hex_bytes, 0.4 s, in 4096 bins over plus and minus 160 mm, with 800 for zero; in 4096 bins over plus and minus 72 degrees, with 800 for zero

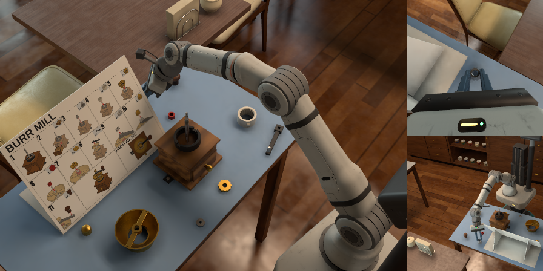R -177 1189 1057, -53 84 6, 11 0 99, 21. Camera 1245, 1 80 60, 100 -1 0

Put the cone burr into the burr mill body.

77278A3A47E480582AE8A
